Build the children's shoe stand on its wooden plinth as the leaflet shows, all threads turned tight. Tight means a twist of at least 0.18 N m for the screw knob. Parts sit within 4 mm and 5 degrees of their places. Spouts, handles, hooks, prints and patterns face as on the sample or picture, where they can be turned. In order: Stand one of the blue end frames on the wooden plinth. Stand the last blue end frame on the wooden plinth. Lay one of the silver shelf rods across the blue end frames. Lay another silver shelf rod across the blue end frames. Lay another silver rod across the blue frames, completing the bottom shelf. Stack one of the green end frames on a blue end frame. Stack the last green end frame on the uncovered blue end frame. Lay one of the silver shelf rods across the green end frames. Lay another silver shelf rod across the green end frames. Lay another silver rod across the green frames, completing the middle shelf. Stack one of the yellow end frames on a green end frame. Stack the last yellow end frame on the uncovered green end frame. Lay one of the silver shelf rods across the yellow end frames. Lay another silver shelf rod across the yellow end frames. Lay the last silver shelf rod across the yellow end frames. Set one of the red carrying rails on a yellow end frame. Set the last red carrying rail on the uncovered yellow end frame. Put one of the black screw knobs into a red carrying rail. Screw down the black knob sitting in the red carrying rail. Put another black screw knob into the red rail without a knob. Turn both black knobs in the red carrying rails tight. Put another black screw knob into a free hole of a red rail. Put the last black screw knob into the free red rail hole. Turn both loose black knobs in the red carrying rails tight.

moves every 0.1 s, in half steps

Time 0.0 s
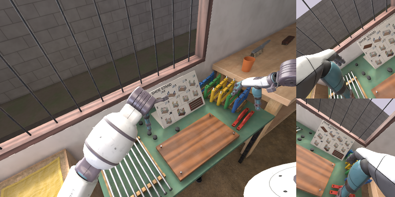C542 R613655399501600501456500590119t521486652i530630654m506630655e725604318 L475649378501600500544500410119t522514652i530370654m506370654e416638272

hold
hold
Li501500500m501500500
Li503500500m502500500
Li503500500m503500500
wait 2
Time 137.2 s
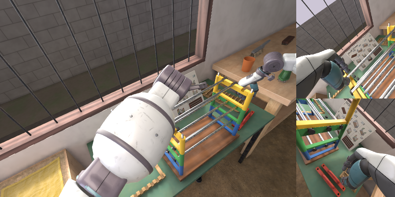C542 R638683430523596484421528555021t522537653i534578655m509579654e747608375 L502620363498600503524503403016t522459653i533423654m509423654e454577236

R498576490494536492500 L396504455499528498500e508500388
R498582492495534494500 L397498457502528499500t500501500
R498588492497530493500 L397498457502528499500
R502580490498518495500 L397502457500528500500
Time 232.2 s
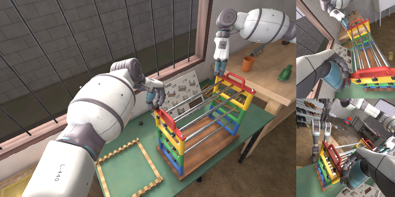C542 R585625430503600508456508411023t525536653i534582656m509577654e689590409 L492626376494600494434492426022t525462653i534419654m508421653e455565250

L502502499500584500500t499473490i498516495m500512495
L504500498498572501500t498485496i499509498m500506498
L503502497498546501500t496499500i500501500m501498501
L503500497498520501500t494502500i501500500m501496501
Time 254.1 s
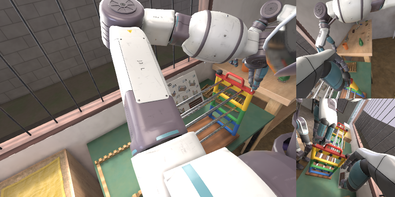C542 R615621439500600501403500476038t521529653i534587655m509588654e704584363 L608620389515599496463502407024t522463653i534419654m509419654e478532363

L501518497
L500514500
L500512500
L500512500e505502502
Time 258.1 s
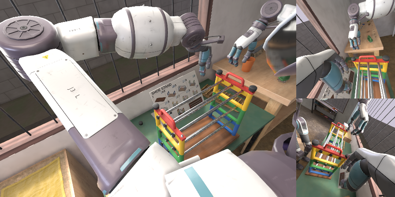C542 R615620439500600501403500476038t521529653i534587655m509588654e704584363 L551603406512599497457503410038t522471653i534413655m509412654e429532333

L392502532499506503500e438530447
L393500531501506502500e445526446
L392498532502506504500e451526450
L391502530502506504500e455532455
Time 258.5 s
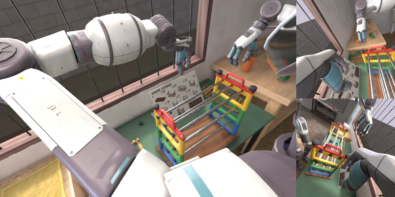C542 R615620439500600501403500476038t521529653i534587655m509588654e704584363 L528603412510599497453502412038t522471653i534413655m509412654e417538322

L392502532501506502500e458532456
L392498532501506502500
L392504532500506504500
L393510531500506504500e472532469
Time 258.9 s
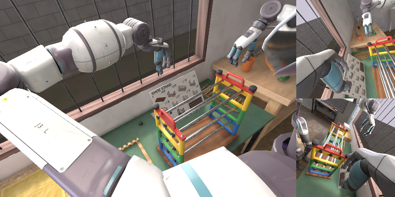C542 R615620439500600501403500476038t521529653i534587655m509588654e704584363 L504603419508600497449502414038t522471653i534413655m509412654e408545314

L393518531502506504500e476530471
L395528530501506502500e478534475
L399540529501506502500e480540481
L405550528502506504500e484540485
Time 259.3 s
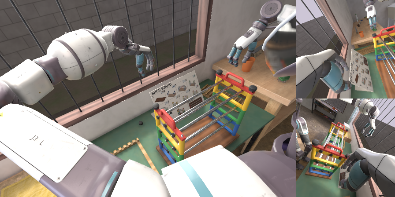C542 R615621439500600501403500476038t521529653i534587655m509588654e704584363 L482609425507600497445502417038t522471653i534413655m509412654e404553308

L411562526502506504500e489540490
L422578522502506504500e491544495
L434588519502506504500e493548499
L448598515502506504500e495550502
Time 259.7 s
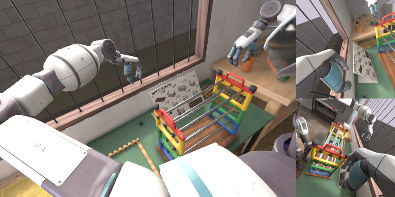C542 R615621439500600501403501476038t521529653i534587655m509588654e704584363 L465625430504600498441501419038t522471653i534413655m509412654e401562307

L457602513501506502500e498548505
L469608510501506502500e499550507
L478610506502506504500e502550508
L490614502502506504500e504552509
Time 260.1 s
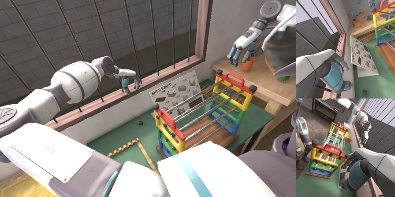C542 R615621439500600501403501476038t521529653i534587655m509588654e704584363 L458647432503600498437500422038t522471653i534413655m509412654e401573309

L496610502503506503500e507548510
L500614500503506501500e508550514
L500616500501506502500e509554516
L500614500501504502500e511556515
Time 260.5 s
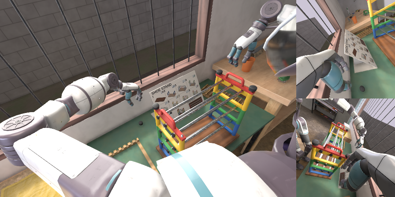C542 R615621439500600501403501476038t521529653i534587655m509588654e704584363 L457671432501600499434500425038t522471653i534413655m509412654e403584312

L500612500503504503500e515556513
L500612500e517558514
L502612499503502501500e520560515
L501614497500502500500e520562515
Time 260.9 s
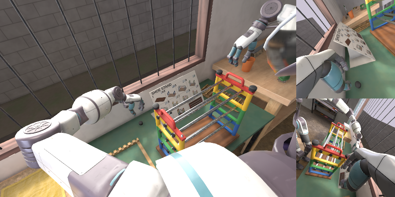C542 R615621439500600501403501476038t521529653i534587655m509588654e704584363 L457695432500600500432500427038t522471653i534413655m509412654e407596315

L502602499e522558514
L500582500
L500556500
L499528498501500502500
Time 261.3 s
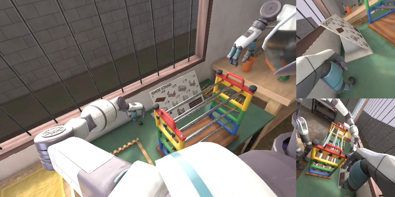C542 R615620440500600501403501476038t521529653i534587655m509588654e704584363 L457712432500600500432500427038t522471653i534413655m509412654e411607317

L501510497
hold
hold
L499508503
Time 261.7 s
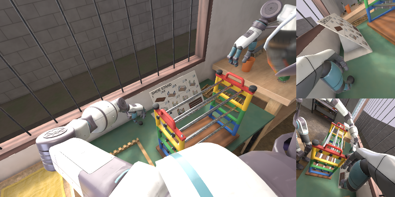C542 R615621439500600501403500476038t521529653i534587655m509588654e704584363 L458714431500600500431500427038t522471653i534413655m509412654e411607317

L500516504
L499528503
L500536500
L500542500e511522506
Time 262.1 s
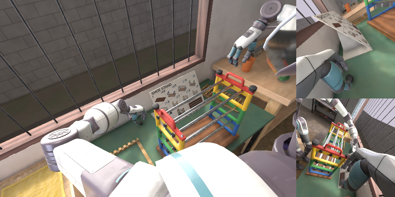C542 R615621439500600501403501476038t521529653i534587655m509588654e704584363 L457719432500600500431500427038t522471653i534413655m509412654e413611318

L500538500t500498500i500502500m500502500e512520508
L500526500t500494500i500505500m500505500
L500512500i500505500
Lt500495500i500506500m500505500
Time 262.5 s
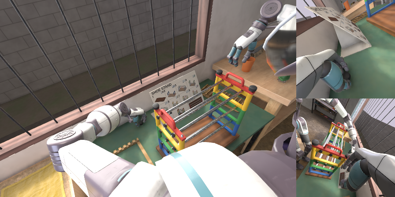C542 R615620439500600501403501476038t521529653i534587655m509588654e704584363 L457725432500600500431500427030t522467654i534417655m509417654e415614319

Lt500495500i500506500m500505500
Lt499500500i500501500m500505500
Lt500498500i500502500m500501500
Lt500493498i499504499m500501499
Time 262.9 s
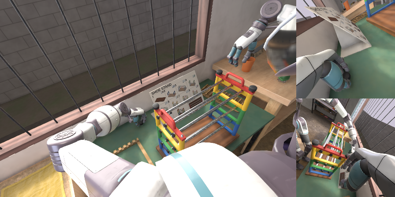C542 R615621439500600501403500476038t521529653i534587655m509588654e704584363 L458725432500600500431500427026t521466654i534420655m509420655e415614319

Lt501489497i499506498m500502498
Lm500503498
Lm499505499
Li499506499
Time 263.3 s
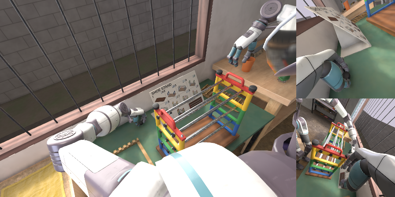C542 R615621439500600501403500476038t521529653i534587655m509588654e704584363 L457725432500600500431500427024t521464653i534420655m509420654e415614319

Lt501490498
hold
hold
L499478498
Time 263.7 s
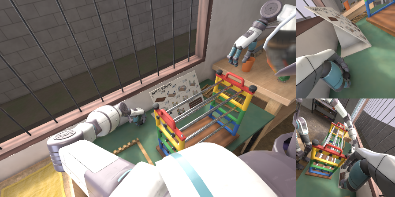C542 R615621439500600501403500476038t521529653i534587655m509588654e704584363 L457725432500600500431500427024t521465653i534421655m508420655e415614319

L499454498i499506498
L498420501500498500500e474446492
L502404499e472434491
L500390500500494500500t501488497i499507498e469426486
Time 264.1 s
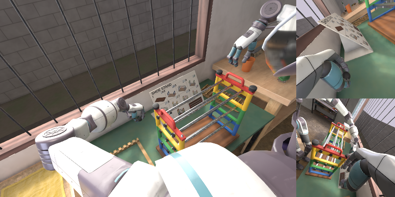C542 R615621439500600501403500476038t521529653i534587655m509588654e704584363 L457710432499600501432500427024t521465653i534421655m508420655e410605317

L500388500500490500500t501487497m500505498e473426484
L498386501499486498500e475424483
L500386500499486498500e479426483
L502386499497486499500e481430482
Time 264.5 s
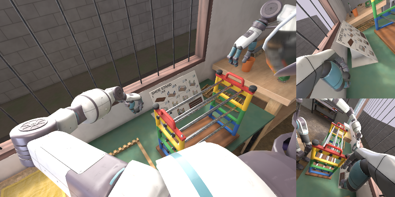C542 R615621439500600501403500476038t521529653i534587655m509588654e704584363 L457687432500600501439501421023t521464653i534421655m509421654e405589314

L500384500498486501500e485432481
L500388500500486500500e487436482
L500384500500486500500e489436481
L500386500499486498500e492440482
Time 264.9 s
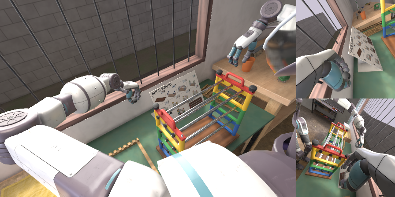C542 R615621439500600501403500476038t521529653i534587655m509588654e704584363 L457662432499600501447501415023t521464653i534421655m509421654e402575309

L500386500499486498500e494444483
L498386501500486500500e497444484
L500388500498486501500e498446486
L502388499498486501500e499450489
